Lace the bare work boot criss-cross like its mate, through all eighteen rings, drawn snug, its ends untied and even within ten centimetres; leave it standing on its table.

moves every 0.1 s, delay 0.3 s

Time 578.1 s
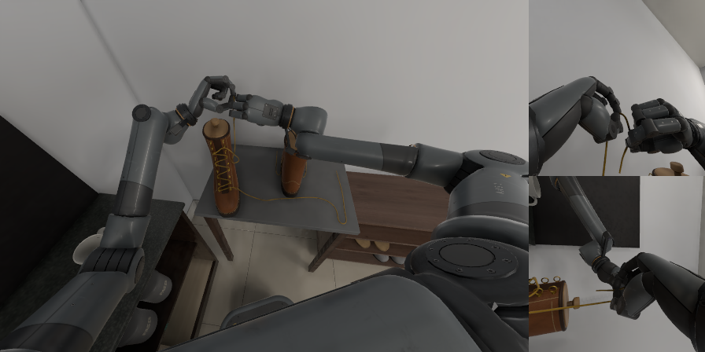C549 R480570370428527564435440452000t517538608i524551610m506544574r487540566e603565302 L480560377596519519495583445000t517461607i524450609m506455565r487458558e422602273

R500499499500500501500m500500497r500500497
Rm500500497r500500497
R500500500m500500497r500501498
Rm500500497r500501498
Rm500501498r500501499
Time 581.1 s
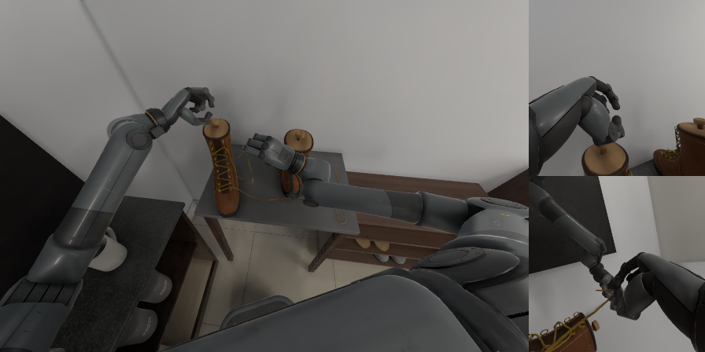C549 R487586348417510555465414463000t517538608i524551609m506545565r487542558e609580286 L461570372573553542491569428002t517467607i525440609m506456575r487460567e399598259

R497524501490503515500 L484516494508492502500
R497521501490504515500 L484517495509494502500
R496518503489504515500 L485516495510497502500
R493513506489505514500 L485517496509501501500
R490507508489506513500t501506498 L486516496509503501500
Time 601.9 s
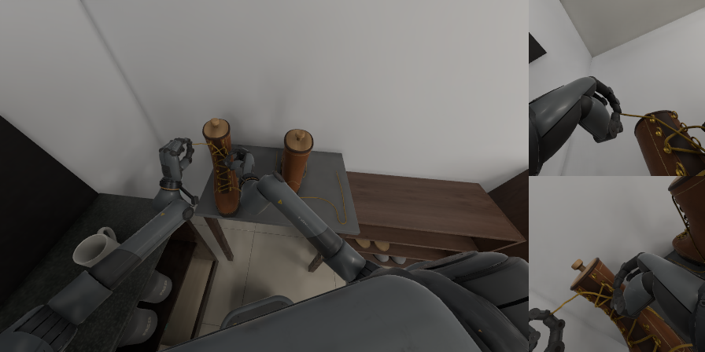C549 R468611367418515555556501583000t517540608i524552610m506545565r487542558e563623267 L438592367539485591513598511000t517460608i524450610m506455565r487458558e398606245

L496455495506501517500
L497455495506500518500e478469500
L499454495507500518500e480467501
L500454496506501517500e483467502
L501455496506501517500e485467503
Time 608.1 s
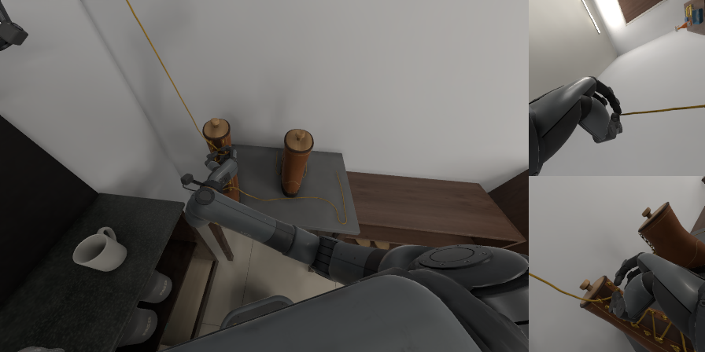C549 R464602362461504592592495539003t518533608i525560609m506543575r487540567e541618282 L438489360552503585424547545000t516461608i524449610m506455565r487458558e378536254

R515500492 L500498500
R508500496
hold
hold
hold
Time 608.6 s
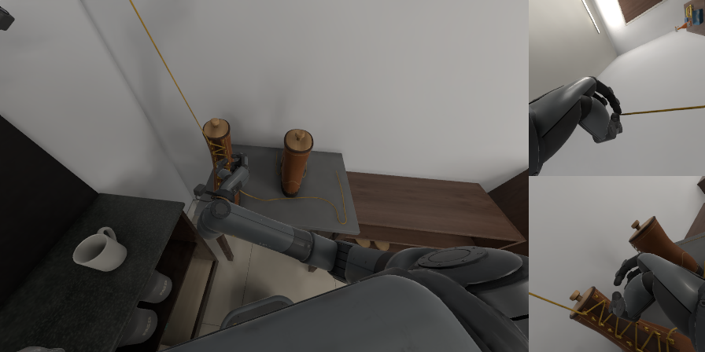C549 R473602354461504592592495539003t518533608i525560609m506543575r487540567e551620280 L438486360552504586423547544000t516461608i524449610m506455565r487458558e378533255

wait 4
L500499500
L500497500
L500496499
L500496499
L500496500
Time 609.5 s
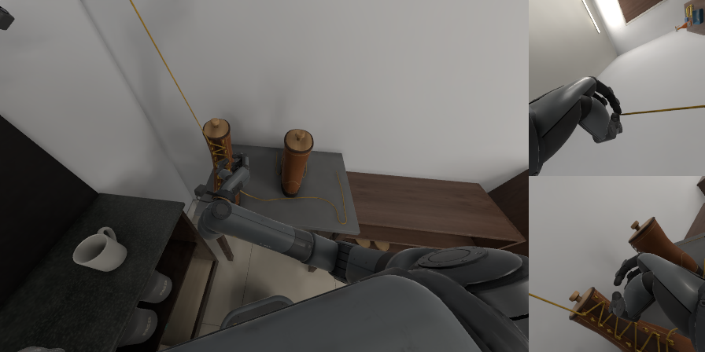C549 R473602354461504592592495539003t518533608i525560609m506543575r487540567e552620280 L438486360552504586424547544000t516461608i524449610m506455565r487458558e379533255

L500496500
L500496499
L500495499
L500500499
hold
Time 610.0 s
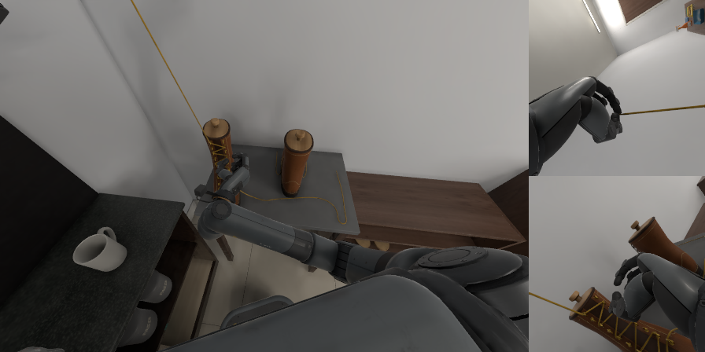C550 R473602354461504592592495539003t518533608i525560609m506543575r487540567e552620279 L438484360552504586424547544000t516461608i524449610m506455565r487458558e379533256

L500501499
hold
hold
hold
Re497504490
Re491510473
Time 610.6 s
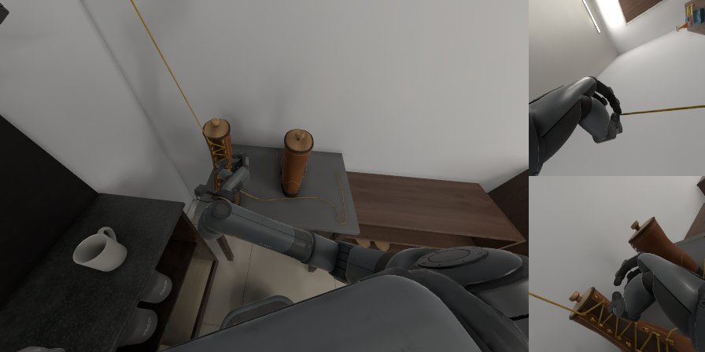C549 R473602354461504592592495539003t518533608i525560609m506543575r487540567e552620280 L438484360552504586424547544000t516461608i524449610m506455565r487458558e379533256

Re486512461
Re483510457
R501500499e480506457
Re478503457
R502500500501500499500t500499500i500501500e482500464 L501500500
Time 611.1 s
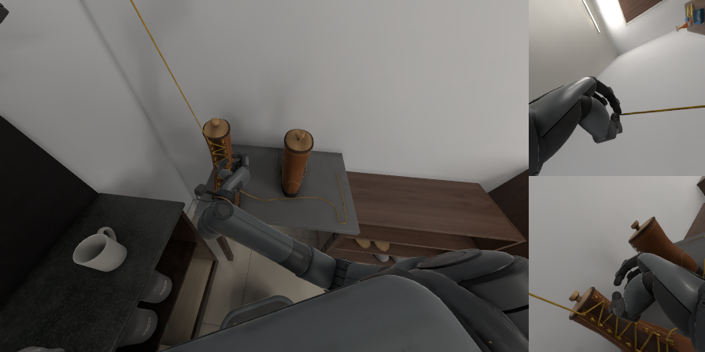C549 R473602354461504592592495539003t518533608i525560609m506543575r487540567e548623270 L438484360552504586424547544000t516461608i524449610m506455565r487458558e379533256

R506500498502499497500e499500483 L505500503500499501500
R510499496503497494500e520502500 L511501507499498501500
R517498494505495491500e538503510 L519503513499497501500
R522498492507494488500e549501511 L526504518499496501500
R525498491508493486500e552498505 L528504520499495502500
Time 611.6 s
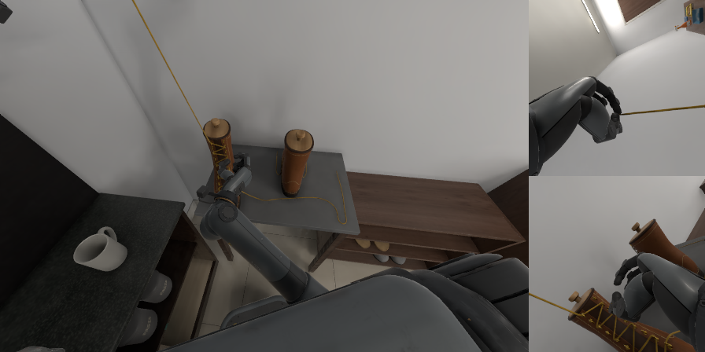C549 R475602354460504592591492540004t518532608i525561609m506543575r487540567e541625251 L439484361551504586423546543000t516461608i524449610m506455565r487458558e380533257

R525498490508492485500 L528503519498495502500
R525497489508492485500 L527504519498495501500
R525496489507492485500 L527504519499494501500
R525497490507492484500 L526505520499494502500
R526497491507492484500 L524507521499495502500
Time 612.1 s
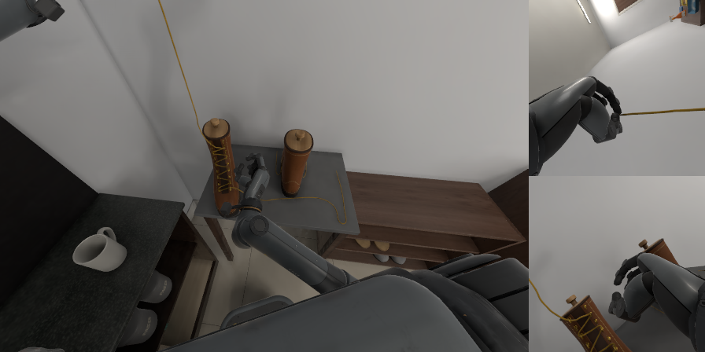C549 R486601348449504586580464549004t518532608i525561609m506543575r487540567e565625253 L453486371544508590419546536000t516461608i524449610m506455565r487458558e383531264

R526497491507491485500 L520512521498495501500
R522496491506492486500 L515514520498495501500
R515497493504495490500 L509511514499496501500
R508498496502497494500 L504507507
R502497496501497497500e499500482 L501506505500498500500
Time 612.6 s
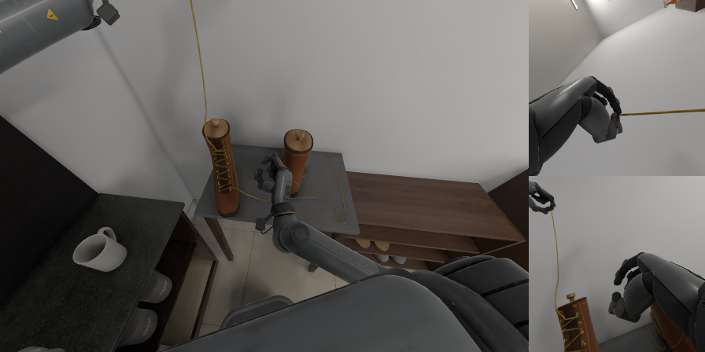C549 R499599343438511578557438554004t518532608i525561609m506543575r487540567e591614250 L465491382534512593414544526000t516461608i524449610m506455565r487458558e390530273

R502497497502497497500e479514453 L501505506
R507498497502499496500e460518432 L503505505500499500500
R508495496504498497500e437516424 L504505505500499501500
R509498497503498496500e415509425 L503505505500498501500
R513506498499498493500e425499444 L502508507499498500500
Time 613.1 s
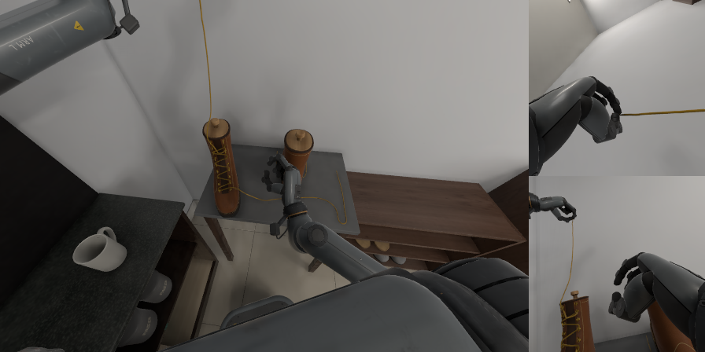C550 R503598340434515574546430555004t518532608i525561609m506543575r487540567e596610240 L467495387531512594413544522000t516461608i524449610m506455565r487458558e393531276

R516506498499497490500e468494473 L503511511499497500500
R517502497501496489500e509494494 L506514516499497501500
R520499496503494489500e531493503 L507517517499496502500
R524498496504493487500e546489508 L501519517499496502500
R525498497504492485500e556483513 L491521517499496501500
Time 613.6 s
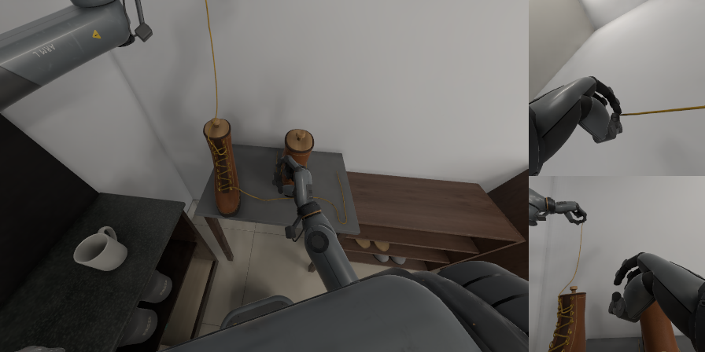C549 R510598338432521571533423555004t518532608i525561609m506543575r487540567e565613209 L470499392527514595412543518000t516461608i524449610m506455565r487458558e396532279

R526498500504491484500e561475518 L485523516499496501500
R527500502504491484500e562467522 L481523514499496501500
R528501504503491484500 L480522511499496501500
R528501504502491484500 L477521506499496501500
R527501504502491484500 L474520502499496501500
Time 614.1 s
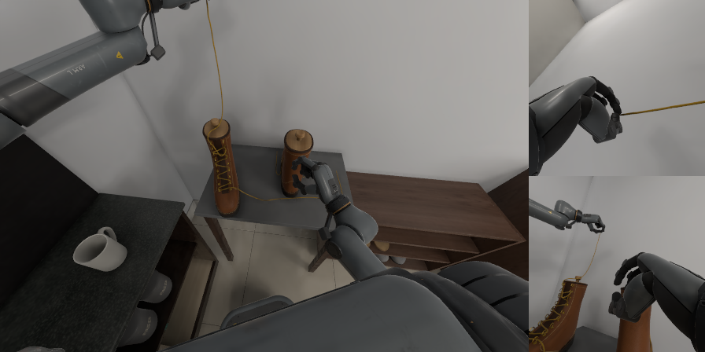C549 R523598337430536562503415552004t518532608i525561609m506543575r487540567e590605214 L466511401519516597409541511000t516461608i524449610m506455565r487458558e398537283

R527501504502491484500 L472521500499497501500
R528501505501491484500 L473520500499498500500
R528501505501491484500e519445521 L475521500499498500500
R528501505500491484500e511455518 L476524500
R528502505499491484500e507461516 L477525499
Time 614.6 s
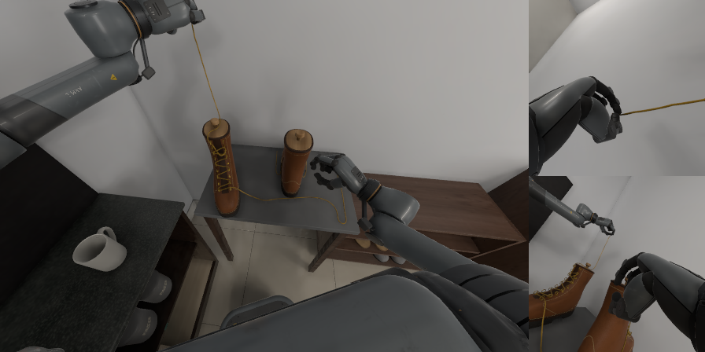C549 R538599338434555551468418547004t518532608i525561609m506543575r487540567e617577227 L452523404512518598408539504000t516461608i524449610m506455565r487458558e394543280

R528502505498491484500e504469514 L478526499
R527502506498491484500e502474514 L481527500
R527503507497491484500e501481515 L486528500
R527505509496491484500e501485517 L491531500
R526506513496491484500e500489523 L496533500
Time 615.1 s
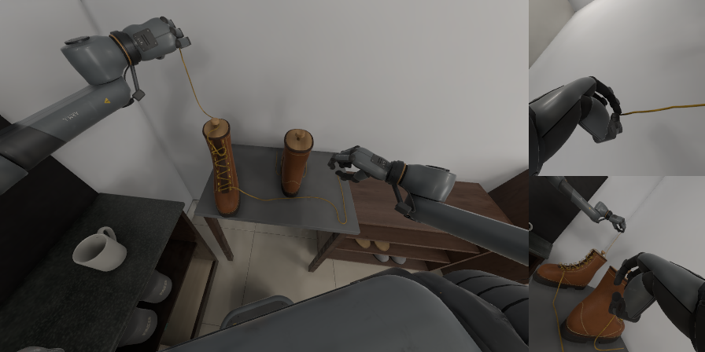C549 R554601340446575539437433540004t518532608i525561609m506543575r487540567e624552236 L439536403511519598408539503000t516461608i524449610m506455565r487458558e390552276

R523508516496491484500e499490528 L499533501
R522511519495491484500e498492532 L499534501
R521513521494491485500e495490539 L498534501
R521514521493491485500e492486541 L499535500
R520514522492491485500e486477545 L499533500
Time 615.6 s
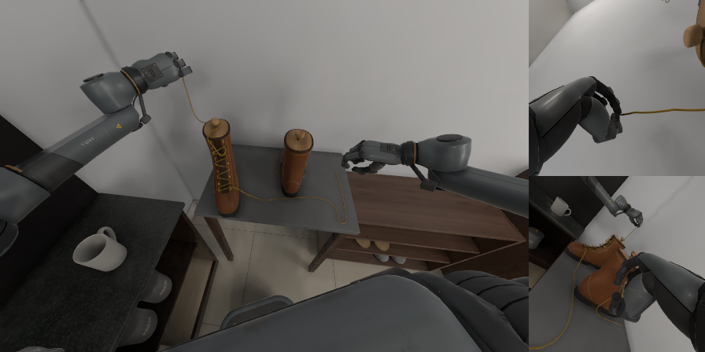C549 R569605346465590525414459530004t518532608i525561609m506543575r487540567e624544247 L436554404511519598408539503000t516461608i524449610m506455565r487458558e389563274

R521514522492491486500 L499531501
R522512521492492487500 L499528501
R520511519493493488500 L498522500
R515510516494494490500 L499515500
R508507510496496494500 L500506500
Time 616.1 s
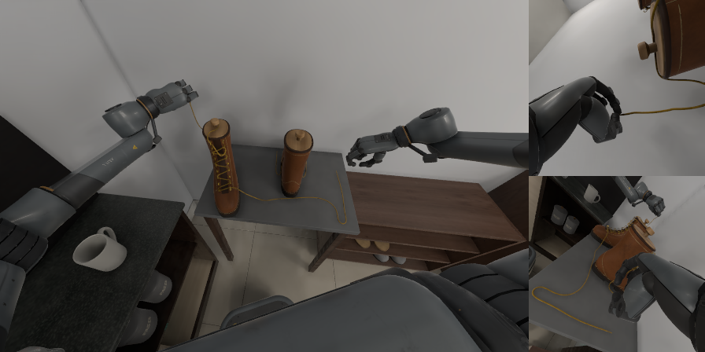C549 R581613357488599507402487518004t518532608i525561609m506543575r487540567e617533272 L435572404511519598408539503000t516461608i524449610m506455565r487458558e392574273

R504504504 L501502499i500504497m500500501
R502501501500500499500 Lt501500499i500499498m500501504r500501503
R500500499500500499500 L500499499t502505499i501493499m500500506r500501505
Lt501508500i501491499m500500506r500501505
Li501491500m500500506r500500506
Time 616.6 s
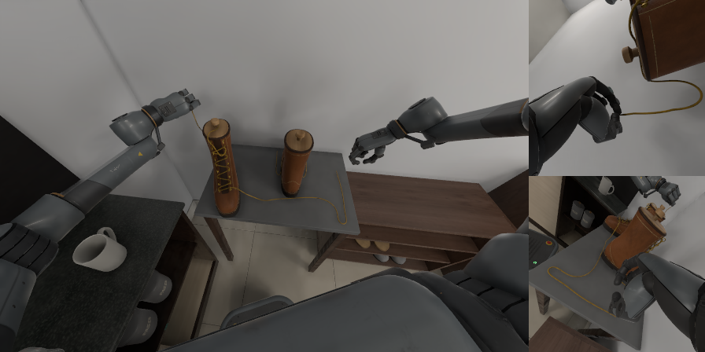C550 R588617362499600499401499511004t518532608i525561609m506543575r487540567e602524290 L435577404511519598408539503000t516461608i524449610m506455565r487458558e394577272

Li500495500m500501505r500501504
hold
hold
R500499500
L500500500
